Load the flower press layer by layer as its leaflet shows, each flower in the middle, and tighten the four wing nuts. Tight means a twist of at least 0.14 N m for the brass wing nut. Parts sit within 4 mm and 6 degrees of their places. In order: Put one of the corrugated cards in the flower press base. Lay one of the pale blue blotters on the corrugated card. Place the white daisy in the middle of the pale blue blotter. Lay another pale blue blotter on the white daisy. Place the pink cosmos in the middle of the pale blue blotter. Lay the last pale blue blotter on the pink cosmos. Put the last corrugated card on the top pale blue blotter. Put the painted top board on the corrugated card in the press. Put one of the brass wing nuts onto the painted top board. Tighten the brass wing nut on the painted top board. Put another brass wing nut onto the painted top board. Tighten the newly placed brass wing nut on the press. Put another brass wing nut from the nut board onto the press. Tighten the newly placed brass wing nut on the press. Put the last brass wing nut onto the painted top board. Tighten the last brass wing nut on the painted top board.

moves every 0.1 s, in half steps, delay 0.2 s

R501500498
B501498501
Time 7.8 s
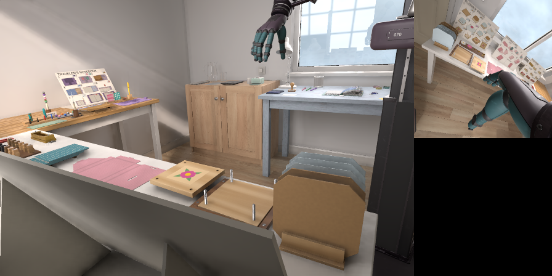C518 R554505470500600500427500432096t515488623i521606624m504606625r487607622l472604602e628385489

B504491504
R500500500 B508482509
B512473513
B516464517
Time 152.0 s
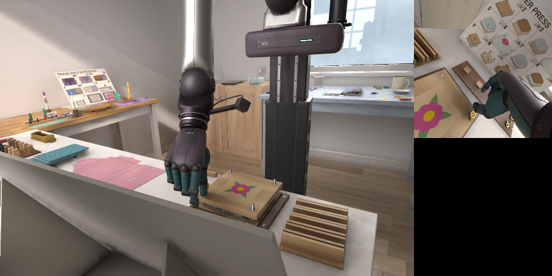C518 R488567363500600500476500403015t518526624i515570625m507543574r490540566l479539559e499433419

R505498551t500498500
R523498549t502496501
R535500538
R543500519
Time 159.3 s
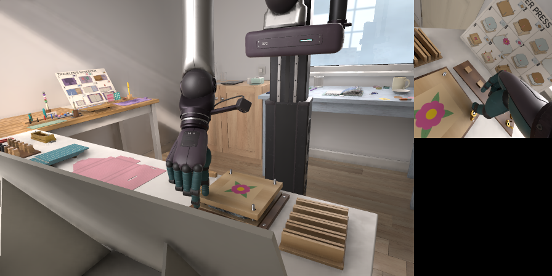C518 R489568363500600500477500403016t521525625i515570625m507543574r490540566l479539559e497433420

R505498551t499495501
R521498548
R535500538
R543500519
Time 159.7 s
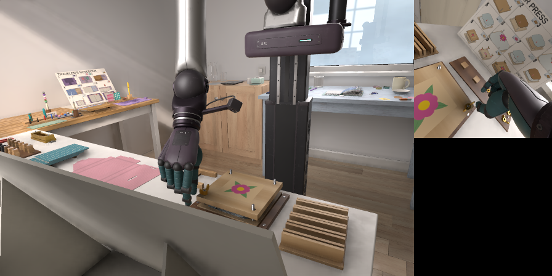C518 R485568368500600500477500403014t514527624i515570625m507543574r490540566l479539559e494433424

R547500502
R538498482
R527498470
R509498461t503500500
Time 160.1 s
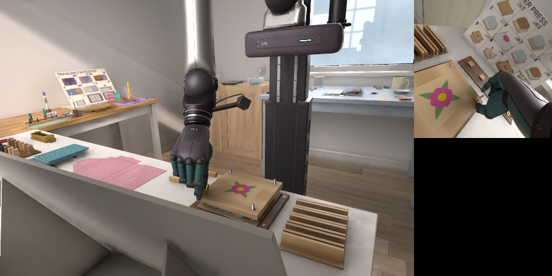C518 R492568372500600500477500403017t514525624i515570625m507543574r490540566l479539559e497431421

R493498460t504502500
R474498471t505504500
R459498482t503508499
R457498486t500510499
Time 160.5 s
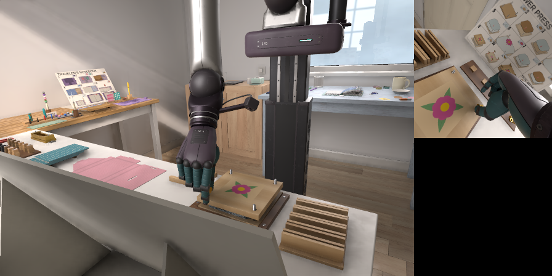C518 R494568367500600501477501403023t514518625i515570625m507543574r490540566l479539559e500432418

R461498484t495511498
R464498496t493510498
R470500516t492506499
R485498541t496500500
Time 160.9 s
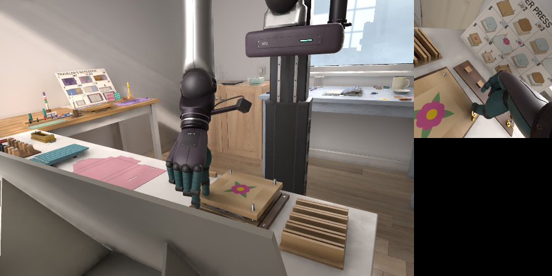C518 R489568363500600500476500403017t521524625i515570625m507543574r490540566l479539559e497433421

R501498549t499496501
R508498539t501495501
hold
hold
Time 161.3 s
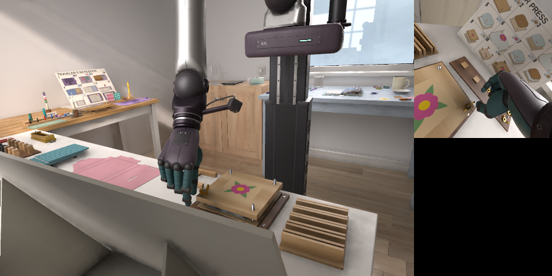C518 R485568368500600500477500403013t514528624i515570625m507543574r490540566l479539559e494433425

hold
hold
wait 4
R514500512
R528500519
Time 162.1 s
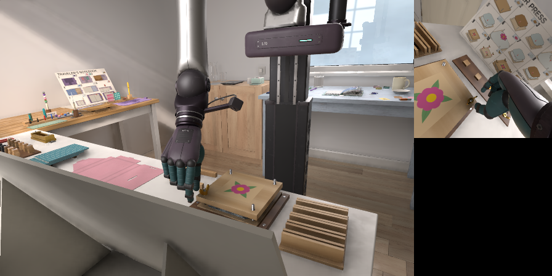C518 R486568370500600500477500403017t515525624i515570625m507543574r490540566l479539559e494433425

R542500513
R546498499
R539498480
R528498468
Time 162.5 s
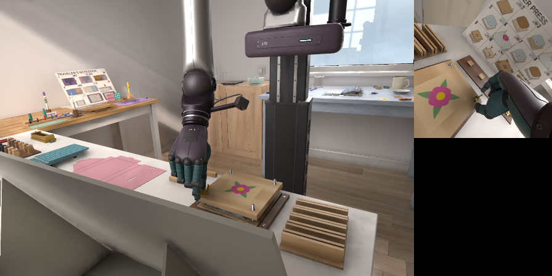C518 R491568372500600500477500403017t515525624i515570625m507543574r490540566l479539559e497431422

R509498461
R493498460t503502500
R474498471t504504500
R459498482t503508499
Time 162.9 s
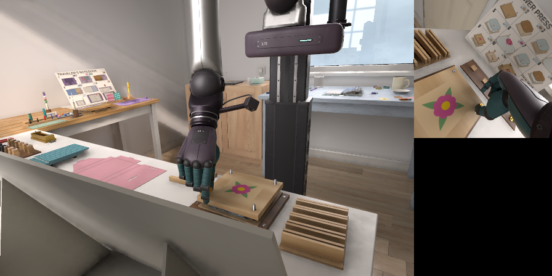C518 R494568367500600501477500403022t513519625i515570625m507543574r490540566l479539559e499431418

R457498486t500510498
R461498484t494511498
R464498496
R471498519t493505499
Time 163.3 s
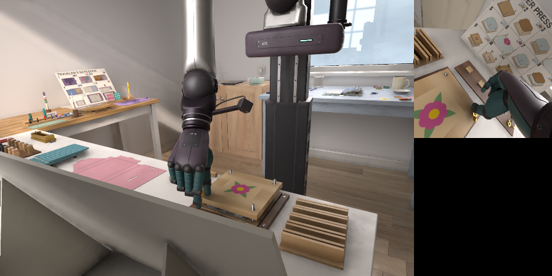C518 R489568364500600500477501403019t522522624i515570625m507543574r490540566l479539559e497433420

R485498541t497499500
R505498551t500496501
R521500548
R535500538t501497501
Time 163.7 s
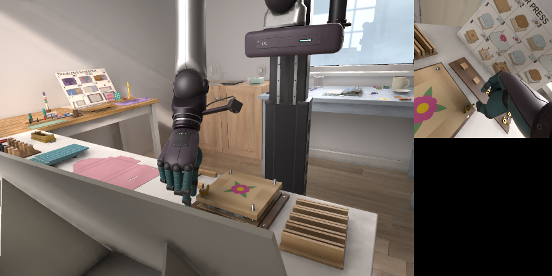C518 R485568367500600500477500403013t514528623i515570625m507543574r490540566l479539559e494434424

R543500519
R547500502
R539498480
R528498468
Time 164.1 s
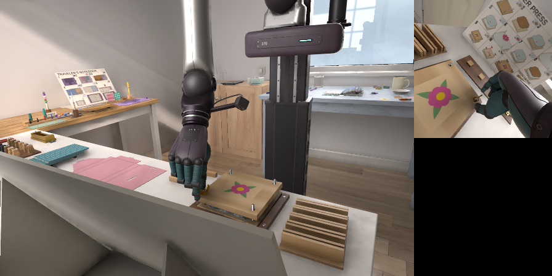C518 R491568372500600500477500403017t515525625i515570625m507543574r490540566l479539559e495432424

R509498461
R492498461t503502500
R473498472t504504499
R459498482t503508499
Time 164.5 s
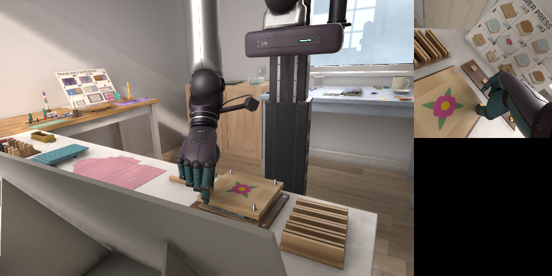C518 R494568367500600500477500403022t513519625i515570625m507543574r490540566l479539559e499432419

R458498484t500510498
R461500484t495510498
R464500496t492509499
R469498518t493505499
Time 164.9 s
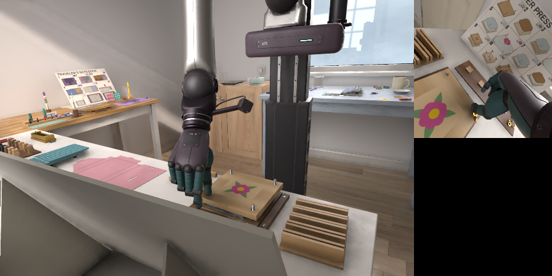C518 R490568364500600501477501403019t522522624i515570625m507543574r490540566l479539559e497433420

R485498541t496500500
R503498550500496500500t499496501
R517500543498474499500
R525502531499450497500
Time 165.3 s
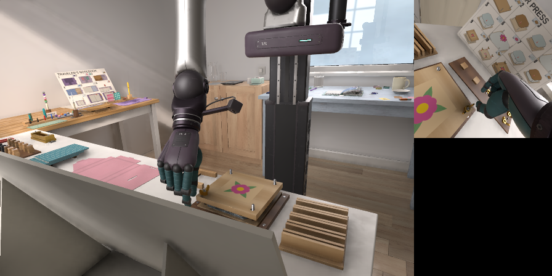C518 R485568367500600500477500403013t514529623i515570625m507543574r490540566l479539559e493434424

R524502521499436497500t501498500
R517498514500438500500e395644716
R506492509498442503500
R504488508496448502500
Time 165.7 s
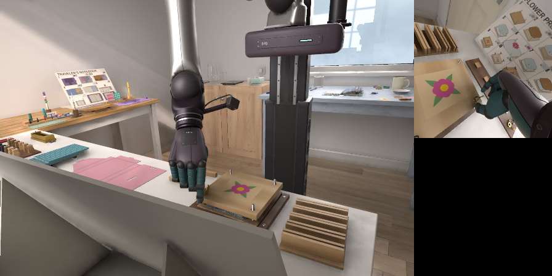C518 R491570372502600501507501400017t515525624i515570625m507543574r490540566l479539559e479445449

R509490508497452501500t500502500i500497500
R510494507498464499500t500505500i500495500
R511498502498478499500i500495500
Rt500504500i500494500
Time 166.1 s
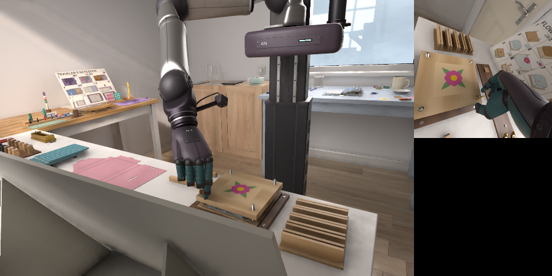C518 R491568373500600501532501405016t515525624i515568626m507543574r490540566l479539559e475465469

Rt500504500i501495500
hold
Rt500499500
Rt500504499i500494498m500500499r500500499l500500499
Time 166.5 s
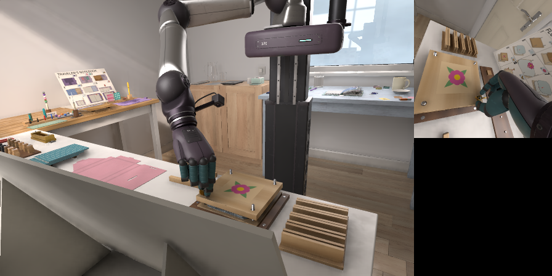C518 R492568373500600500538500408007t515531624i516562626m507544574r490540566l479539559e475470472

Rt500499500i500499500m499500500r501500500l500500501
Rt500504499i500496499r500500499l500500499
Rt500507498i501493498m500500497r500500497l500500498
Rt501510498i502491497l501500497
Rt501504499i501496499m500500497r500500497
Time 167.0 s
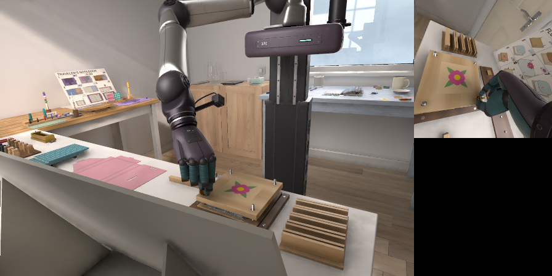C518 R492568373500600500538500408002t515533624i516557625m506544574r490540565l479539559e475470472

Rm500500497r500500497l501501498
Rt500502500i500499500m500500497l500500498
Rt500501500i499501500m500500497r500501497l500500498
Rt500500501m500500497l500501498
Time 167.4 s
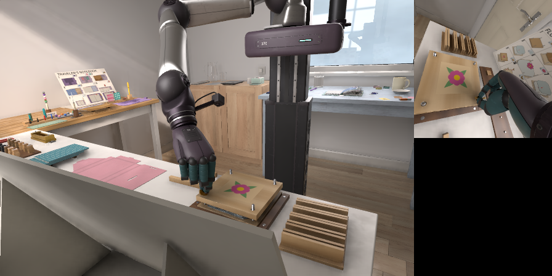C518 R492568373500600500538500408000t516537623i517553624m506544569r490540561l479540556e475470472

Rt500499501i500502501m500500499l500501499
Rt500498500i500502501m500500501r500501501l500500501
Ri499504501m500500503r500500502
Rt500499500i499502501m500500503r500500503l500499502
R501500503500506500500t500499501m500500503l501500502
R501502503500524500500t500499501r500500502
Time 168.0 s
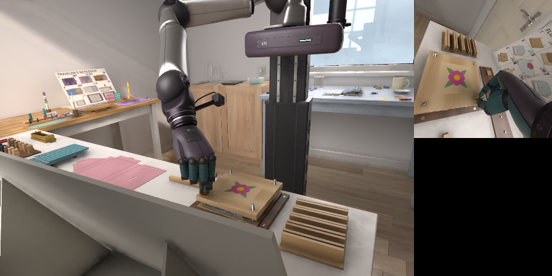C518 R492568373500600500538500408000t515536623i517555624m506544568r490541560l478540555e475470472

R502502501502540501500m500500502r500500502l500500502
R506504502502546501500t500499500
R506502502500546500500e551326318
R503498502498542499500m500500501r500500501e579346305
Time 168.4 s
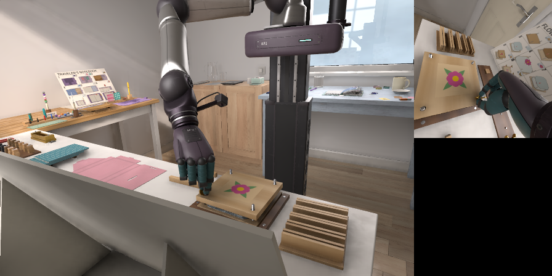C518 R492568373500600500528500404001t515535624i516557625m506544571r490541563l479540557e475464469

R494492501499542502500i500499500
R493490500499546502500
R496494499501560503500
R496496499501576503500l501500501
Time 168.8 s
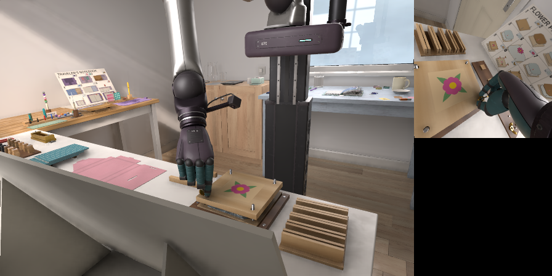C518 R493569373502600500504500400003t513533624i516557626m506544572r490541564l478540558e483439440

R496496499501588503500
R496496502501594503500
R496496502502590504500
R499496504502582504500
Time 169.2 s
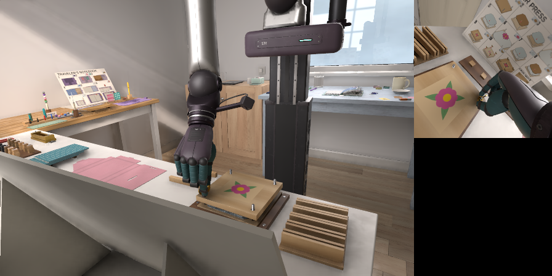C518 R492569373502600500459500409004t513532624i516558626m506544573r490541565l479540559e504430414

R501498503501570503500
R503498502501562503500
R501500503502556501500i500502500m500500501
R501500503502554501500e588510457
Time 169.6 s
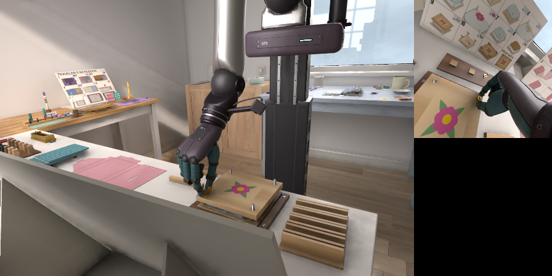C518 R492568373501600500426500433004t513531624i516558626m506544573r490541565l479540559e517429404

R501498503502552501500
R501498503500550500500
R501498503500550500500
R501498503500550500500
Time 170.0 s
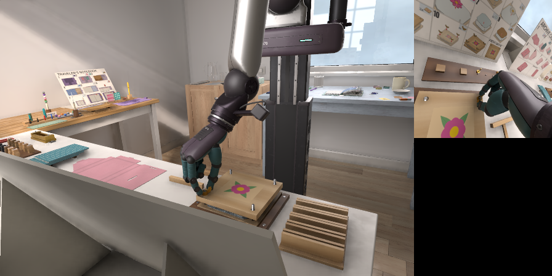C518 R492568373500600500409500459005t511531624i517559626m506544573r490541565l479540559e531431396

R499498502500550500500
R501498503500548500500
R501498503500540500500
R499498504500532500500
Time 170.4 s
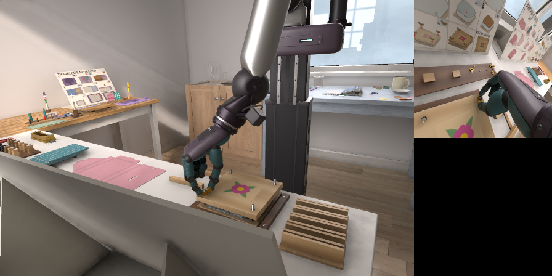C518 R492568373500600500401500485005t508531624i517559626m506544573r490541565l479540559e545433391

R499498504500524500500
R499498504500520500500
R499498504500518500500
R501498503500518500500
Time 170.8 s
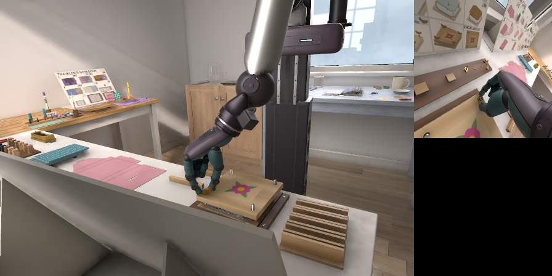C518 R492568373500600500400500505005t506531624i517559626m506544573r490541565l479540559e543433392

R499498502500518500500
R499498502500518500500
R498498503501518498500
R499498504501518498500e486504503
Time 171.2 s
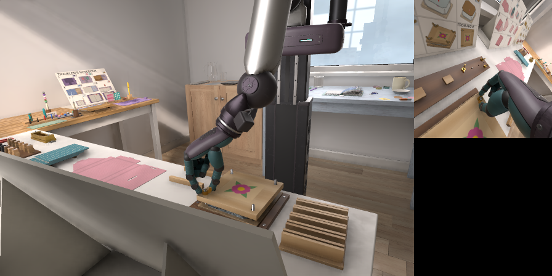C518 R492568373500600500401500514005t505531624i517559626m506544573r490541565l479540559e540433392

R499498504500518500500
R501498503500500500500
hold
hold
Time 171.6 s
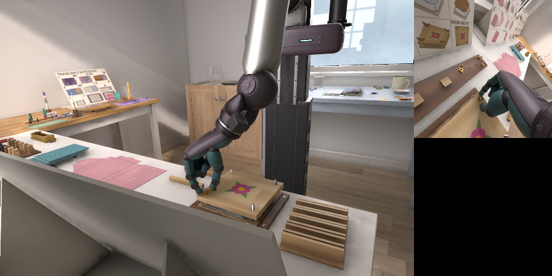C518 R492568373500600500403500523005t504531623i517559626m506544573r490541565l479540559e538434393

hold
hold
R498498503500492500500
R498498503500480500500
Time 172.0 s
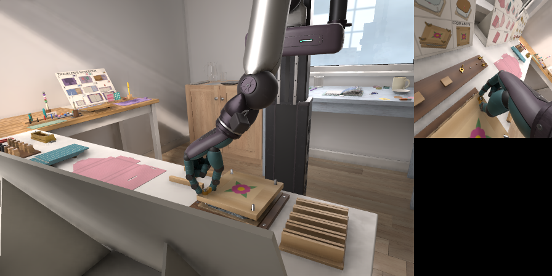C518 R492568373500600500402500520005t504531623i517559626m506544573r490541565l479540559e539433393

R499498502499462502500
R497498501497448501500
R499498502500444500500
R501498506501448498500e528506494
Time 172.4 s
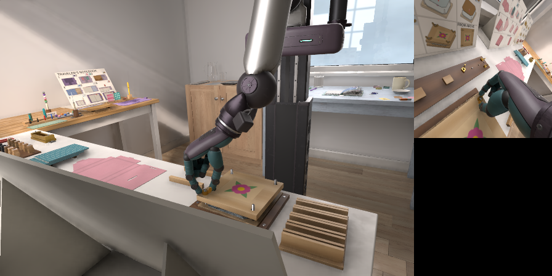C518 R492568373500600500400500510006t506530624i517559626m506544573r490541565l479540559e542433392

R501500506503454499500e457488510
R499500504500456500500
R499498502498454499500e386472535
R499494502498440499500
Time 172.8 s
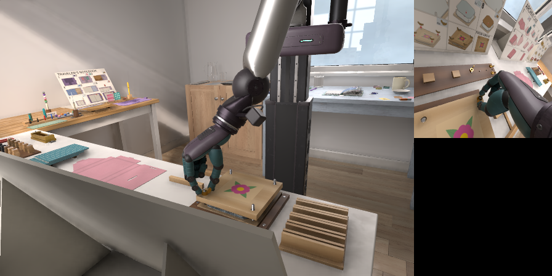C518 R492568373500600500402500479005t511531624i516560626m506544573r490541565l479540559e548434390

R500488500498428499500
R501472498498424499500i500497500
R499460494501428498500i500499500
R488456485509432497500i500500499r500499501
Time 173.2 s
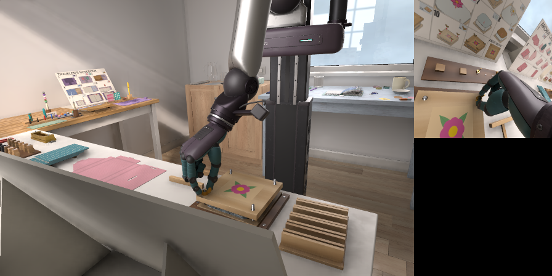C518 R492568373500600501413500450004t514533624i516560626m506544573r490541565l479540559e530430397

R476464475518434495500t500499500i499503499
R455482459525428490500i499503500m500500501l500500501
R440498446528420490500
R424512440519414489500
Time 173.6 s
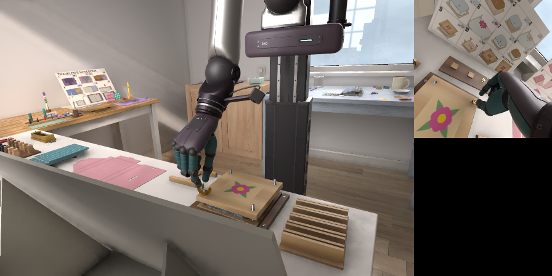C518 R490562371501600505440505420002t515534624i516559625m506544574r491540565l479540559e516423408

R417518440504412491500
R417522448482416491500e334682678
R422520455468426493500e378702666
R441518470466444494500e428676630
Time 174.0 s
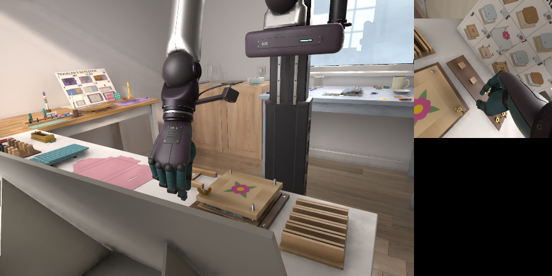C518 R481564362501598519484519403004t515533624i515561625m506544574r491540566l479540560e493433426

R460514481471462497500
R479510491482478498500
R493504496
hold
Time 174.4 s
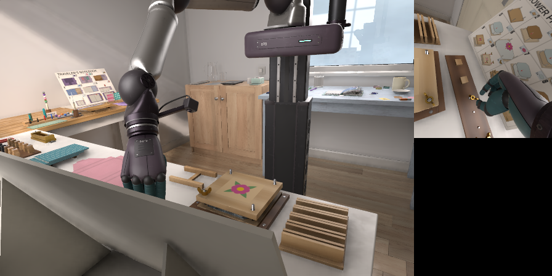C518 R470567355500600504520504402004t515533624i515561625m506544574r491540566l479540560e478461448

hold
hold
hold
hold
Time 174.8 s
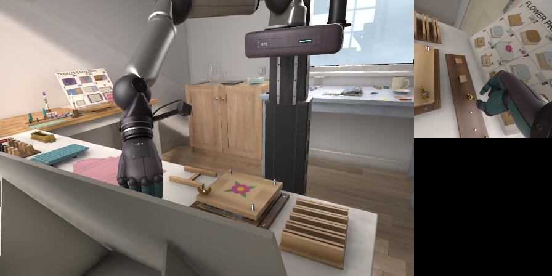C518 R469568355500600500524500403004t515533624i515561625m506544574r491540566l479540560e478466451

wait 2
R504506501
R504516501500498500500
R504530501500496500500
R504538501
R504534501
R504526501
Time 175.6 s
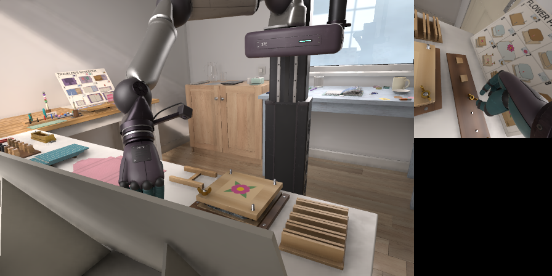C518 R469571355500600500525500403004t515533624i515561625m506544574r491540566l479540560e478469450

hold
hold
hold
hold
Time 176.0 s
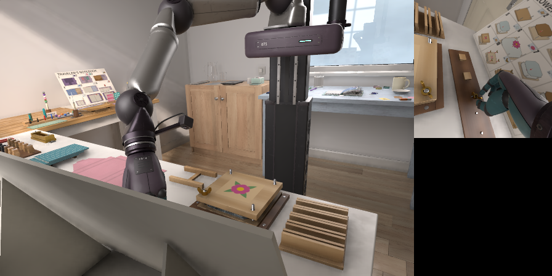C518 R470575354501600500526500403004t515533624i515561625m506544574r491540566l479540560e479472450

Rt500504500i500495500
hold
Rt500504500i501494500
Rt500504500i501494500
Ri501494499
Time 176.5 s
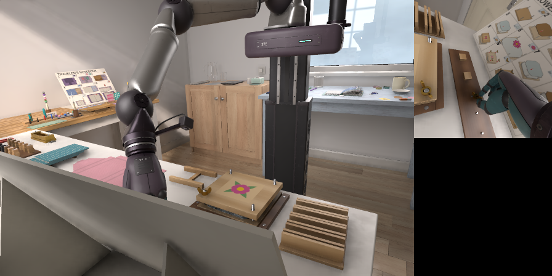C518 R470575354500600500526500403000t515537624i516556626m506544574r491540566l479540560e479472449

Rt500504500i500496499
R502492501t500502499i500496499
R503482502t501506498i501492498m500500498r499501499l500500499
R516462508500506500500t501510496i502487495m500500497r500500497l500500497
